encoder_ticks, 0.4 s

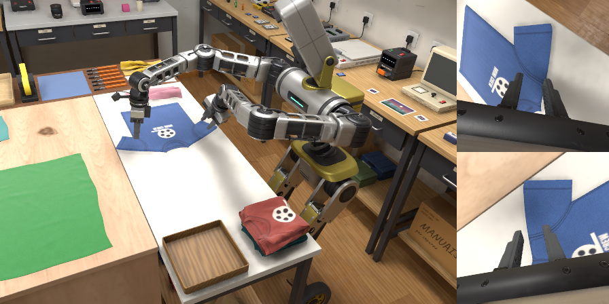R joints 101 34 -109 56 -78 77 -140, 609 -297 934, 14 0 -99, -35 -94 -5, 32. L joints 97 -16 -97 86 -101 54 -55, 331 -267 934, 16 -51 -85, -25 81 -53, 32. Torso joints 367. Base. Camera 905 961 1767, -39 -71 -58, -89 45 5
3194,2440,811,2686,1158,2926,460,32,3146,1871,943,3024,899,2663,1418,32,367,0,0,2048

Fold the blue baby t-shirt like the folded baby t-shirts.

3175,2429,807,2665,1155,2923,451,32,3131,1850,929,2997,890,2652,1414,32,367,0,0,2048
